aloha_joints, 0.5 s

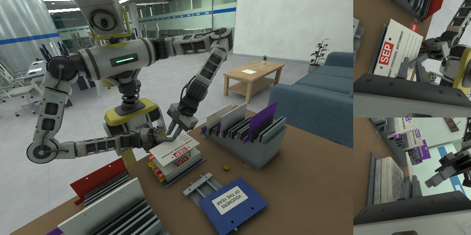R joints 25 38 -92 111 -84 -41 -155, 334 30 96, 70 72 0, 0 0 100, 4. L joints 97 30 -116 102 -57 52 -26, 359 25 148, -30 -42 -86, -92 -9 37, 19. Torso joints 464. Base. Camera 795 -216 544, -71 45 -54, 59 80 -11
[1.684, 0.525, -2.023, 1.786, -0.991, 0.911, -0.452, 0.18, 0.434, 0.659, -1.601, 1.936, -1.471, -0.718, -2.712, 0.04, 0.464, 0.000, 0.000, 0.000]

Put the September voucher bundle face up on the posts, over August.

[1.684, 0.525, -2.023, 1.786, -0.991, 0.911, -0.452, 0.18, 0.429, 0.632, -1.611, 1.855, -1.542, -0.727, -2.629, 0.00, 0.465, 0.000, 0.000, 0.000]
